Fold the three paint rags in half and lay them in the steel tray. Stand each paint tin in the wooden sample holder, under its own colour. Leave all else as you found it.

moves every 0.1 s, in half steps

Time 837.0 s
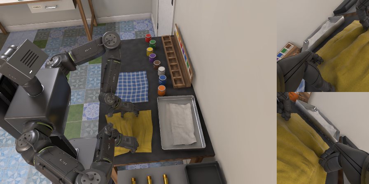C552 R479748351501600500600499507000t517542600i519550607m505547604r489541602l477542592e453667283 L475748396502600500400502492072t513503605i518419605m504418605r489418602l477417589e458663458

L499506502
L499506502
L497508500
hold
hold
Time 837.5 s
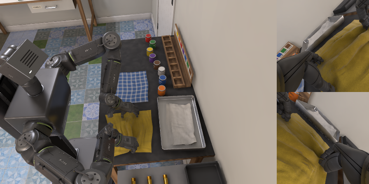C552 R479748351501600500600499507000t517542600i519550607m505547604r489541602l477542592e453667283 L475748396502600500400502492072t512503605i518419605m503418605r489418602l477417589e458663458

L499506502
hold
hold
Lt501499500
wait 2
Lt501494500i500504500m500505500r500505500l500502501
hold
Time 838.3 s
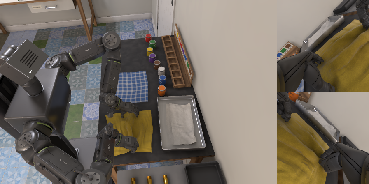C552 R479748351501600500600499507000t517542600i519550607m505547604r489541602l477542592e453667283 L475748396502600500400502492071t512504604i518421606m504419605r489421602l477418589e458664458

Lt500493500i500504500r500505500l500502501
Lt500497501i500504500m500506501r500505500l500503501
Li500504500r500505500l500504502
L499506502i500504500r500505500
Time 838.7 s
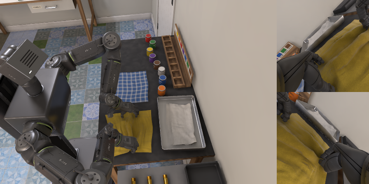C552 R479748351501600500600499507000t517542600i519550607m505547604r489541602l477542592e453667283 L475748396502600500400502492068t512503604i518425605m503421605r489426602l477422590e458664458

Lt500498501i500504500m500505500r500505500l500506501
Li500504500r500505500l500507501
Lt500499500i500505500r500505500l500506500
Li500505500m500505500r500505500l500505500
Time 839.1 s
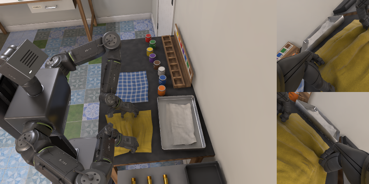C552 R479748351501600500600499507000t517542600i519550607m505547604r489541602l477542592e453667283 L475748396502600500400502492064t512503604i518431605m503423605r489433602l477430592e458663458

L499506502i500505500m500505500r500505500l500505500
Li500505500r500505500l500506500
Li500505500m500505500r500505500l500505500
Li500505500m500505500r500505500l500505500
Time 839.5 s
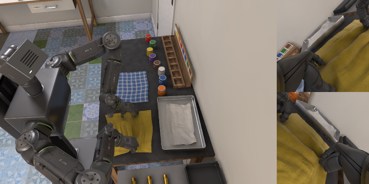C552 R479748351501600500600499507000t517542600i519550607m505547604r489541602l477542592e453667283 L475748396502600500400502492063t512504604i518433606m503425605r490438602l477436592e458664458

L496508502i500505500m500505500r500505500l500505500
Lm500505500r500505500l500505500
L496506502i500506500m500505500r500505500l500505500
Lm500505500r500505500l500505500
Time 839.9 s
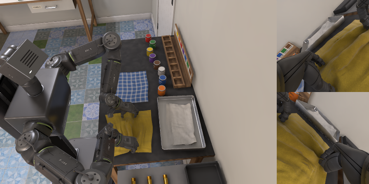C552 R479748351501600500600499507000t517542600i519550607m505547604r489541602l477542592e453667283 L476748396502600500400502492061t512505604i518433606m504428605r490444602l477442592e458664458

Li500502500m500505500r500505500l500505500
Lm500505500r500505500l500505500
Li500502499m500505500r500505500l500505500
L496508502m500505500r500505500l500505500
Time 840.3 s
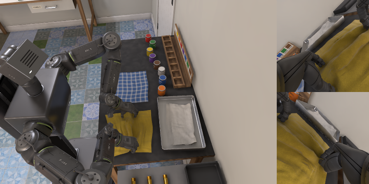C552 R479748351501600500600499507000t517542600i519550607m505547604r489541602l477542592e453667283 L475748396503600500400503492059t512504604i518434606m504431605r489451602l477449592e458664458

Lm500502500r500505500l500505500
Lt501480501i500508499m500505499r500487500l500487500
L497506500t502463498i499516497m500510498
L497506500t503449491i499522494m500514497
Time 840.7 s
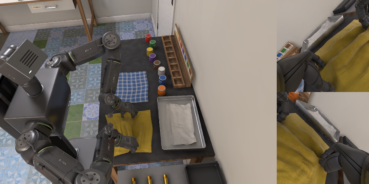C552 R478748351502600500600498507000t517542600i519550607m505547604r489541602l477542592e453667283 L474748396502600500400502493042t512496605i517446603m504436604r489441602l476439592e458664458

R500500500 Lt504451489i499518494m500513497r500497500l501498500
Lt505455482i500518494m500516497r500505500l500506500
Lt503477486i500516495m500516497r500512500l500512500
L499504502i499518494r500514500l500514500
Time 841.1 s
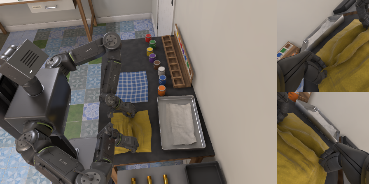C552 R479748351501600500600499507000t517542600i519550607m505546604r489541602l477542592e453667282 L475749396502600500400502492000t514464600i518453603m503454601r489447603l476446592e458664458

Lt503479487i497522491m501509498r500513500l500512500
Lt504477487i499524490m501508499r500510499l500509500
L496508502t504476486i498525489m501508498r500507499l500507499
Lt504473484i497526488m500510497r500505500l501506499
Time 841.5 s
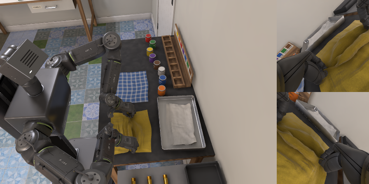C552 R479748351501600500600499507000t517542600i519550607m505546604r489541602l477542592e453667282 L476748396503600500400503492000t514466601i518455605m504457603r489459602l476457592e458664458

L494508501t504472482i497527487m500510496
Lt504470482i497527486m500511496
L493508502t504469481i496528484m501511495
hold
Lt504469481
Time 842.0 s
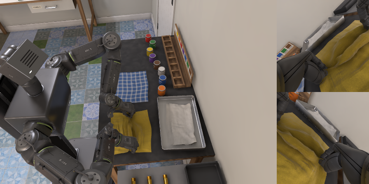C552 R479748351501600500600499507000t517542600i519550607m505546604r489541602l477542592e453667282 L476748396503600500400503492000t514466601i519456606m504459604r489461603l477461591e458664458

Lm501511494
L494506501
Lt504469480m501512494
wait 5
L496508502
hold
hold
L496506502
hold
hold
R499492502 L496500499
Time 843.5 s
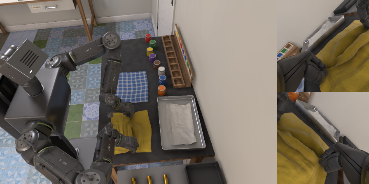C552 R479748351501600500600499507000t517542600i519550607m505546604r489541602l477542592e453667282 L476748396503600500400503492000t514465601i519456606m503460605r489461603l477461591e458664458

R499484502 L496490499
R499472502 L496476499
R499460502t502528480 L497462500499500502500
R500450500 L500448500t504468480e486448501
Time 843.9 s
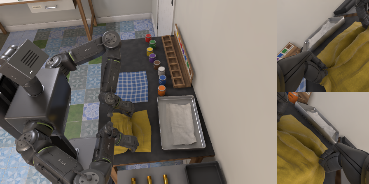C552 R479744351501600500600499507000t517542600i519550607m505546604r489541602l477542592e452665282 L475746396502600500400502492000t514466601i519456606m503461605r489461603l477461591e457662459

R502442501i496469485 L500438500e481428495
R503438503 L503434500e478426495
R503434503l500499500 L503432500m501512493
R504434501500498497500r500499500 L503432500
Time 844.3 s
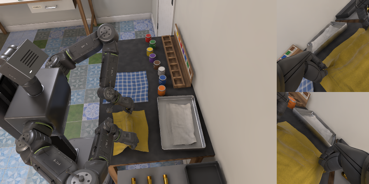C552 R480735351501600500600499507000t517542601i519551607m505546605r489541602l477542592e450659280 L476735396502600500400502492000t514465602i519455606m503460605r489461603l477461591e454651458

R506432502m499491495e479458494 L504432501
R507434501500500497500e478458495 L507434501501500498500m501512493
R509434502i496468485m500491495 L510434500
R512434504500502497500 L515436504501502498500
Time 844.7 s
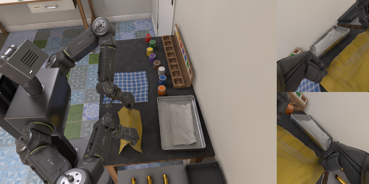C552 R481725351503600500600497508000t517542601i519551607m503544603r489540602l476541592e446652279 L477726396502600500400502492000t514465602i519455606m503460605r489461603l477461591e449644461

R516436508t502529479i496468484 L519438508500502497500e472468518
R524444515500502497500 L526444516500502497500
R531450522500502497500 L534450522501502496500
R536458529501502496500 L538458529501502496500
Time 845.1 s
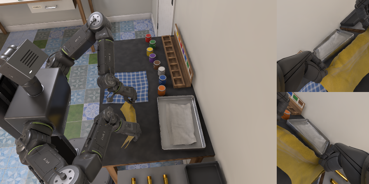C552 R485715353504600500600496507000t516542601i519550608m503544603r489540602l476541592e445648280 L481715398503600500400503493000t514465602i519455606m503461605r489461603l477461591e445640465

R539462532501502496500 L543462533501502496500
R542470531501502496500 L547468534
R546474529501504496500 L550474530501504496500e488514531
R549480525e518490538 L555480527
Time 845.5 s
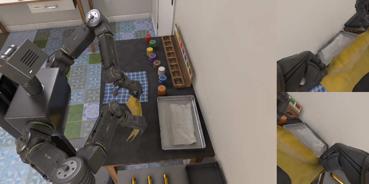C552 R491710357506600500600494506000t516542601i519550608m503544603r489540602l476541592e447645285 L488710403505600500400505494000t514465602i519455606m503461605r489461603l477461591e441640470

R552486522501504496500 L558486521499504494500
R554490516 L559490517
R552494512 L558494511
R546496507500502497500 L552496506500502497500
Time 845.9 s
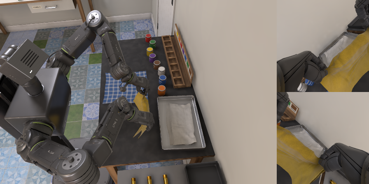C552 R501708361507600500600493503000t516542601i519550608m503544603r489540602l476541592e450645290 L499708406507600500400507496000t514465602i519455606m503461605r489461603l477461591e442642471

R540496502 L544496503
R530496501500502497500 L533498501500502497500
R520498501500502497500 L523498501
R510498500
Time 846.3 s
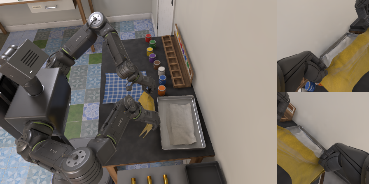C552 R506707361508600500600492503000t516542601i519550608m503544603r489540602l476541592e452646292 L505708407508600500400508497000t514465602i519455606m503461605r489461603l477461591e443644470

hold
R501498498
hold
hold
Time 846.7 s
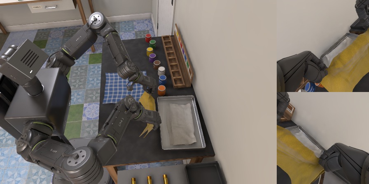C552 R507707361509600500600491502000t516542601i519550608m503544603r489540602l476541592e452646292 L506708407508600500400508497000t514465602i519455606m503461605r489461603l477461591e444644470

hold
hold
hold
hold
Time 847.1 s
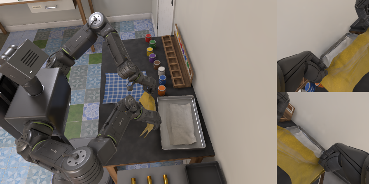C552 R508707361509600500600491502000t516542601i519550608m503544603r489540602l476541592e452646292 L506708407508600500400508497000t514465602i519455606m503461605r489461603l477461591e444644470

hold
hold
hold
hold
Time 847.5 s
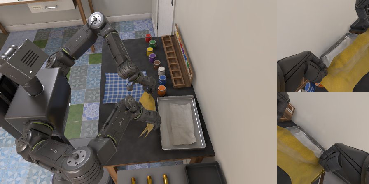C552 R508707361509600500600491502000t516542601i519550608m503544603r489540602l476541592e452646292 L506708407508600500400508497000t514465602i519455606m503461605r489461603l477461591e444644470

hold
R500506500 L503504500500502500500
R506512499 L507510501
R511522499 L513518500
R518530500 L518526500e514512489
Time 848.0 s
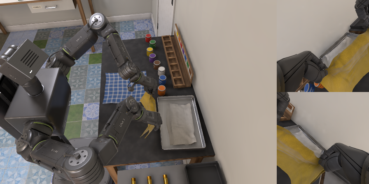C552 R509709361509600500600491502000t516542601i519550608m503544603r489540602l476541592e453647293 L508710407508600500400508498000t514465602i519455606m503461605r489461603l477461591e444645470

R523538501 L526534500501500498500e518514484
R528544500 L531538500
R533546501e519524518 L534542502
R536546501 L536544501
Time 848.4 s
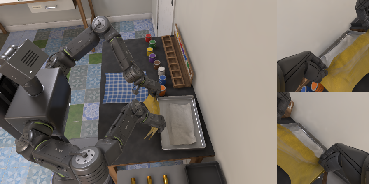C552 R514717361508600500600492502000t516542601i519550608m503544603r489540602l476541592e455651295 L513716407508600501400508498000t514465602i519455606m503460605r489461603l477461591e447648468

R541540500 L540540502
R544536500 L543536501
R548530501 L548532501
R551526500502500501500 L551526500500500500500
